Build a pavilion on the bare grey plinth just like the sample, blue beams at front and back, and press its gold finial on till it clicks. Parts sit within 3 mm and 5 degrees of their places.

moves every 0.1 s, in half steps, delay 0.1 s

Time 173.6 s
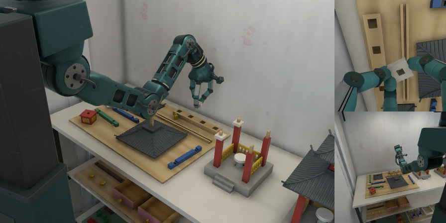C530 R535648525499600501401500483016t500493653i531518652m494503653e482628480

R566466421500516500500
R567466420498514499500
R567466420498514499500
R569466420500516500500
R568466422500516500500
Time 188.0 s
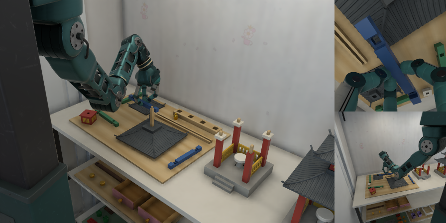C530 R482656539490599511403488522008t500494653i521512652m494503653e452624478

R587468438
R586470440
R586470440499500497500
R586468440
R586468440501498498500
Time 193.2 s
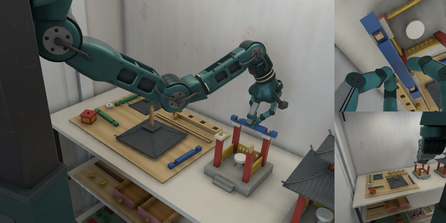C530 R571637478494599511402493517015t500495653i531518652m494503653e500605454

R432472546500484496500
R414492560498480495500
R405508564496476494500
R408514563498476495500
R408518563498476495500
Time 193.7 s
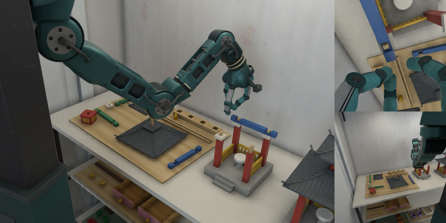C530 R549635493499600509400499498015t500495653i531518652m494503653e487616460

R408520563498476495500
R409520562498476495500
R409520562500476496500
R408520563498476495500
R408520563498476495500
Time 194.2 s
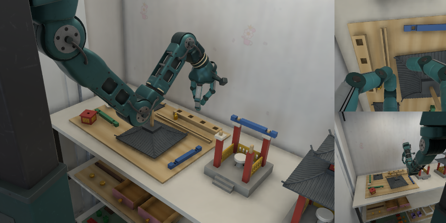C530 R527640508503600508403504478015t500495653i531518652m494503653e473624464

R409520562498478495500
R409520562501478494500
R409520562501476494500
R409520562498476495500
R409518562498476495500
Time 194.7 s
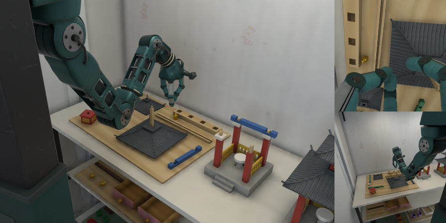C530 R502645525507599508410510457015t500495653i531518652m494503653e457629467

R409520562499476493500
R409520562499478493500
R408518563498478495500
R410518564500476496500
R411520563501476494500
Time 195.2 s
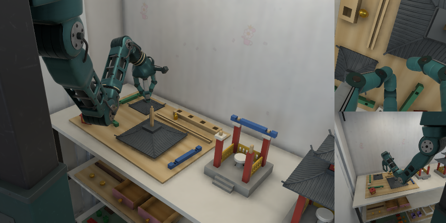C530 R475651544513599508424515437015t500495653i531518652m494503653e443630472

R409520562501476494500
R409518562499478493500
R409518562499478493500
R410518560501476494500
R410520560500476496500
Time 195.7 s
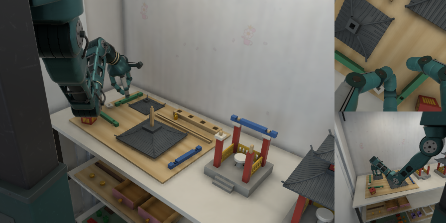C530 R452656559517598510439519423015t500495653i531518652m494503653e434627478

R410520560500476496500
R415524558500478496500
R425528552500482496500
R453532532500488496500
R479532514501494498500
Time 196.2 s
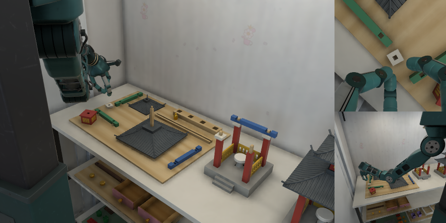C530 R429664575521597512457520412015t500495653i531518652m494503653e423618487

R496522503
hold
hold
hold
Rt500497500i506504500m499500499
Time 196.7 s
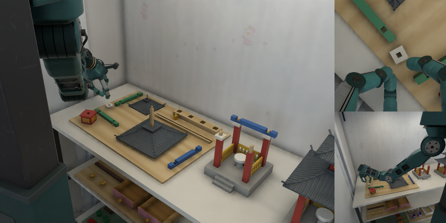C530 R429666575520597513457521412015t500495653i531518652m494503653e422618487

Rm499501499
Ri506504500
Ri506503500
hold
hold
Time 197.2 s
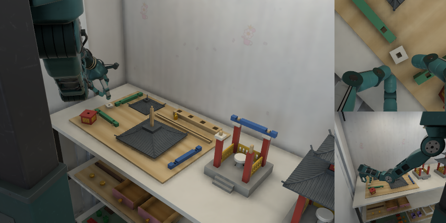C530 R429666575520597513457521412025t500492653i538522653m492505653e423618487

hold
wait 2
R504518504
R511536510
R513542511502500501500
R509540509
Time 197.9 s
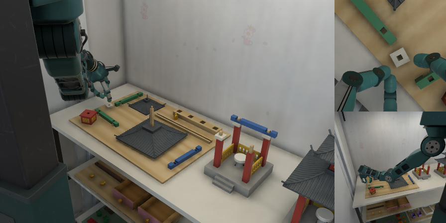C530 R430671576520597513457521412026t500492653i540523652m492505653e423617489

R504538504
R502534501
R502522496
R503510495
R503502495
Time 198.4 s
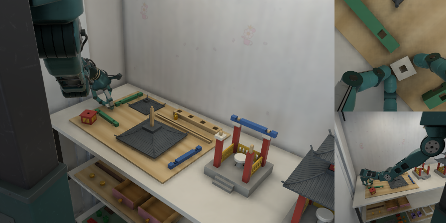C530 R431680577520597513457521412026t500492653i540523652m492505653e424616489

R502502496m501499500
Rm502499500
hold
Rt500503500i498499500m503499500
Rt500504500i496497500m503498500
hold
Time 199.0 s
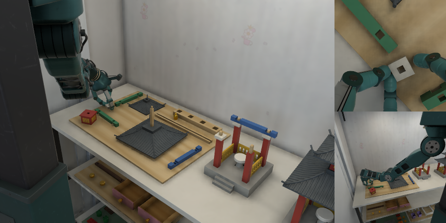C530 R431680576520597514457521412024t500492653i539523653m493504653e424617489

Ri496497500m503498499
Ri496497500
Ri496497500
Ri495497500
Rt500506497i497498499m505497497
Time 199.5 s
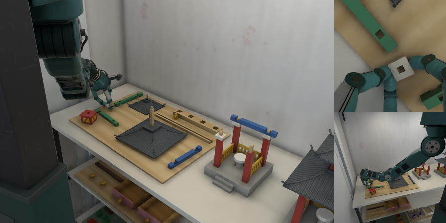C530 R431679576520597514457521412019t500493654i533519653m493504654e424617489

Rt500510495i492495498m511494494
Rt500514493i487492496m515491490
Rt500514492i486492495m516491489
Rm516491489
R503494499e499488502
R502482501e499476502
R499466502e499464502
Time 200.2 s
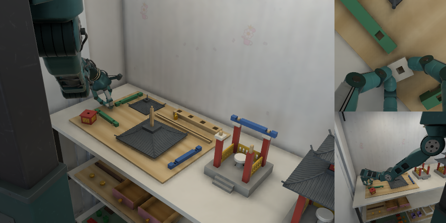C530 R432678576520597513457521412016t500494653i532518652m494503653e424614489

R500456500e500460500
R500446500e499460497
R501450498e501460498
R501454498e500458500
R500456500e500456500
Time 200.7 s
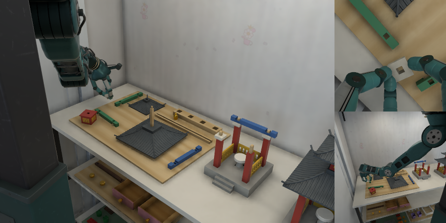C530 R432665576520597514457521412016t500494653i532518652m494503653e424603488

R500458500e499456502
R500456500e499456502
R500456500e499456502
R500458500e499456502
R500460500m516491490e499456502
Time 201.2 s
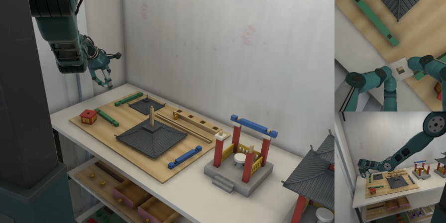C530 R432653576520597514457521412015t500495653i530517651m494504653e424591489

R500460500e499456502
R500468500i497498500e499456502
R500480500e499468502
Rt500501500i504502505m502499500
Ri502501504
